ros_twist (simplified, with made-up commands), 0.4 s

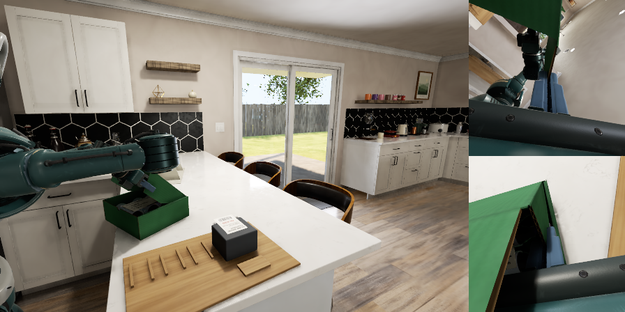R 448 -125 181, 71 0 -71, -3 -100 -2, 3. L 409 112 290, -1 -100 0, 55 -1 83, 2. Base. Camera -3 -851 466, 79 58 -20, 59 -81 -1

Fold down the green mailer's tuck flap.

right_twist: {linear: {x: 0.000, y: 0.000, z: 0.000}, angular: {x: 0.00, y: 0.00, z: 0.00}}
right_gripper: {position: 0.004}
left_twist: {linear: {x: 0.000, y: -0.002, z: 0.002}, angular: {x: 0.00, y: 0.01, z: 0.01}}
left_gripper: {position: 0.003}
cmd_vel: {linear: {x: 0.000, y: 0.000}, angular: {z: 0.000}}
